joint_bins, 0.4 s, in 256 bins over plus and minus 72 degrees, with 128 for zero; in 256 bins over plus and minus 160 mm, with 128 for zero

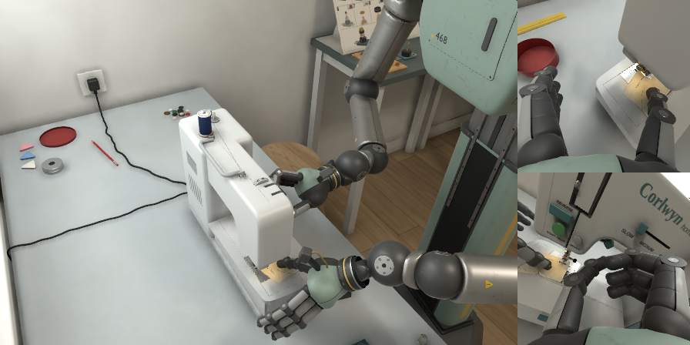R joints 8 18 -69 103 53 -14 64, 534 23 919, 97 25 -7, 24 -78 58, 0, tips 0 0 145, 23 11 108, 0 11 108, -23 11 108. L joints 3 43 -26 108 -24 -28 136, 574 181 844, 69 -40 -60, -49 -87 1, 126, tips 0 76 144, 23 -74 147, 0 -74 147, -23 -74 147. Torso joints 779. Base. Camera 777 636 1553, -26 -73 -63, -95 32 1

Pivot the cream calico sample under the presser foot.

128 128 128 128 128 128 128 0 128 128 128 128 128 128 128 128 128 128 128 128 130 128 128 126 125 131 128 240 128 127 128 128 128 128 128 128 128 128 128 128 128 128 128 128
